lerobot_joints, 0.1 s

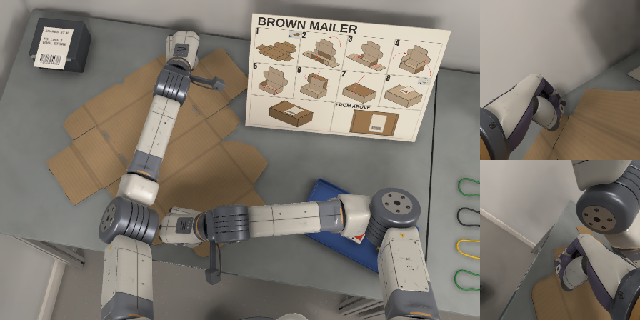R joints 62 7 -86 106 51 -56 18, 355 195 41, 1 10 -99, 14 98 10, 0, tips 21 44 80, 17 48 125, 6 44 74, -10 40 66, -22 38 60. L joints 57 11 -37 43 20 -31 18, 847 171 39, 42 -4 -91, -90 10 -42, 0, tips 21 -44 80, 17 -48 125, 6 -44 75, -10 -40 66, -22 -38 60. Torso joints 698. Camera 122 42 1245, 33 1 -94, 0 -100 -1
{"right_j1.pos": 62.0, "right_j2.pos": 7.4, "right_j3.pos": -86.1, "right_j4.pos": 106.5, "right_j5.pos": 51.5, "right_j6.pos": -56.0, "right_j7.pos": 17.6, "right_grip.pos": 0, "right_thumb_x.pos": 21.0, "right_thumb_y.pos": 44.0, "right_thumb_z.pos": 80.4, "right_index_x.pos": 17.1, "right_index_y.pos": 48.1, "right_index_z.pos": 124.6, "right_middle_x.pos": 6.1, "right_middle_y.pos": 43.9, "right_middle_z.pos": 74.5, "right_ring_x.pos": -9.7, "right_ring_y.pos": 39.9, "right_ring_z.pos": 66.0, "right_little_x.pos": -22.2, "right_little_y.pos": 38.4, "right_little_z.pos": 59.8, "left_j1.pos": 57.2, "left_j2.pos": 10.9, "left_j3.pos": -36.8, "left_j4.pos": 43.0, "left_j5.pos": 20.3, "left_j6.pos": -31.0, "left_j7.pos": 17.6, "left_grip.pos": 0, "left_thumb_x.pos": 21.3, "left_thumb_y.pos": -44.4, "left_thumb_z.pos": 80.4, "left_index_x.pos": 17.2, "left_index_y.pos": -47.8, "left_index_z.pos": 124.5, "left_middle_x.pos": 6.1, "left_middle_y.pos": -43.9, "left_middle_z.pos": 74.5, "left_ring_x.pos": -10.2, "left_ring_y.pos": -40.3, "left_ring_z.pos": 66.2, "left_little_x.pos": -22.4, "left_little_y.pos": -38.4, "left_little_z.pos": 59.6, "t1.pos": 698.4}

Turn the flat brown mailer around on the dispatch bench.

{"right_j1.pos": 61.1, "right_j2.pos": 7.5, "right_j3.pos": -86.7, "right_j4.pos": 105.6, "right_j5.pos": 50.8, "right_j6.pos": -55.0, "right_j7.pos": 17.0, "right_grip.pos": 0, "right_thumb_x.pos": 21.3, "right_thumb_y.pos": 44.4, "right_thumb_z.pos": 80.0, "right_index_x.pos": 16.8, "right_index_y.pos": 47.8, "right_index_z.pos": 124.7, "right_middle_x.pos": 6.0, "right_middle_y.pos": 43.6, "right_middle_z.pos": 74.6, "right_ring_x.pos": -9.7, "right_ring_y.pos": 39.9, "right_ring_z.pos": 65.9, "right_little_x.pos": -22.2, "right_little_y.pos": 38.4, "right_little_z.pos": 59.7, "left_j1.pos": 57.2, "left_j2.pos": 10.3, "left_j3.pos": -36.9, "left_j4.pos": 40.7, "left_j5.pos": 20.5, "left_j6.pos": -29.2, "left_j7.pos": 17.2, "left_grip.pos": 0, "left_thumb_x.pos": 21.2, "left_thumb_y.pos": -44.5, "left_thumb_z.pos": 80.4, "left_index_x.pos": 16.4, "left_index_y.pos": -48.0, "left_index_z.pos": 124.9, "left_middle_x.pos": 6.0, "left_middle_y.pos": -43.6, "left_middle_z.pos": 74.7, "left_ring_x.pos": -10.2, "left_ring_y.pos": -40.3, "left_ring_z.pos": 66.2, "left_little_x.pos": -22.0, "left_little_y.pos": -38.3, "left_little_z.pos": 60.1, "t1.pos": 698.3}
